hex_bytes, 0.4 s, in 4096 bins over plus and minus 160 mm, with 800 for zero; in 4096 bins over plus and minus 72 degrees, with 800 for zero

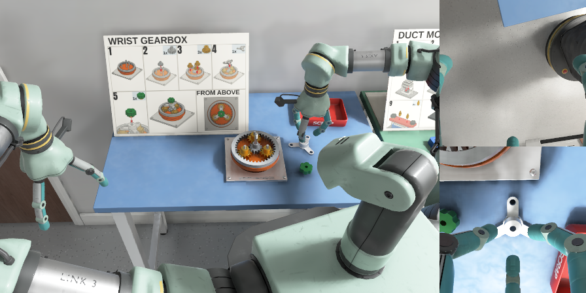R 241 743 752, 0 100 0, 50 0 87, 41, tips 0 -29 147, 24 14 147, -24 14 147. L -342 626 460, 0 100 0, 95 0 31, 142, tips 0 82 147, 71 -41 147, -71 -41 147. Camera 803, -1 73 68, 100 1 0

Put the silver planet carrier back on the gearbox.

8007FE8BC7F38047F1B668008008008008008008008008007FF7FF800800800800000800800800800800800800800800
